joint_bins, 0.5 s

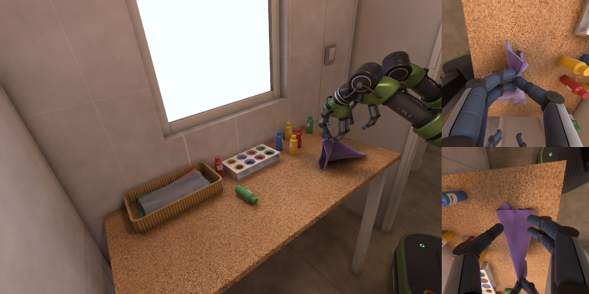R joints -35 14 113 -37 -99 -135, 506 -14 136, 5 -2 -100, -90 43 -6, 39, tips 0 -28 146, 12 28 146, -12 27 147. L joints -5 14 112 14 -85 164, 584 148 136, 5 -3 -100, 90 -43 6, 0, tips 0 6 142, 12 -9 145, -12 -8 145. Torso joints 595. Base. Camera 504 949 517, 53 -72 -45, -84 -53 -13

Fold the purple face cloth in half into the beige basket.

125 135 105 131 136 139 78 128 128 128 128 128 128 128 128 128 135 129 115 130 135 119 0 128 128 128 128 128 128 128 128 128 128 128 128 128
